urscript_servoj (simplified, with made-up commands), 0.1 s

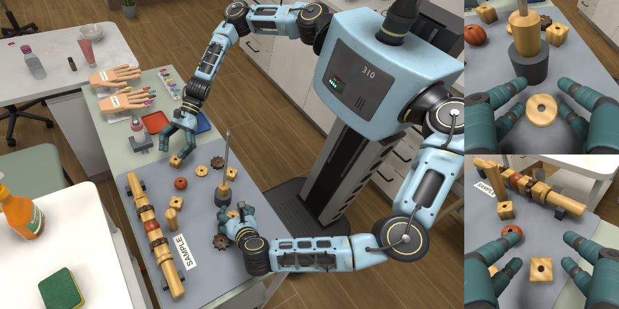R joints 59 65 -87 101 65 -13 97, 569 -210 91, 65 50 -58, 61 -79 0, 50, tips 19 -33 131, 19 33 131, -19 33 131, -19 -33 131. L joints 54 32 -76 64 125 -65 -6, 485 52 39, -20 -79 -57, -97 25 -1, 35, tips 19 26 131, 19 -25 131, -19 -28 131, -19 28 131. Torso joints 684. Base. Camera 732 381 825, -35 -52 -78, -87 48 7
right: servoj([1.0300, 1.1405, -1.5227, 1.7648, 1.1409, -0.2281, 1.6860])
right: rq_move(141)
right: set_thumb([0.019, -0.033, 0.131])
right: set_index([0.019, 0.033, 0.131])
right: set_middle([-0.019, 0.033, 0.131])
right: set_ring([-0.019, -0.033, 0.131])
left: servoj([0.9448, 0.5619, -1.3338, 1.1223, 2.1738, -1.1303, -0.1124])
left: rq_move(176)
left: set_thumb([0.019, 0.026, 0.131])
left: set_index([0.019, -0.025, 0.131])
left: set_middle([-0.019, -0.028, 0.131])
left: set_ring([-0.019, 0.028, 0.131])
set_torso([0.684])
set_base([0.000, 0.000, 0.0000])

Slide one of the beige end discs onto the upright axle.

right: servoj([1.0306, 1.1403, -1.5232, 1.7645, 1.1424, -0.2280, 1.6851])
right: rq_move(139)
right: set_thumb([0.019, -0.034, 0.131])
right: set_index([0.019, 0.034, 0.132])
right: set_middle([-0.019, 0.033, 0.132])
right: set_ring([-0.019, -0.033, 0.132])
left: servoj([0.9480, 0.5686, -1.3328, 1.1336, 2.1732, -1.1307, -0.1047])
left: rq_move(170)
left: set_thumb([0.019, 0.027, 0.131])
left: set_index([0.019, -0.027, 0.131])
left: set_middle([-0.019, -0.026, 0.131])
left: set_ring([-0.019, 0.026, 0.131])
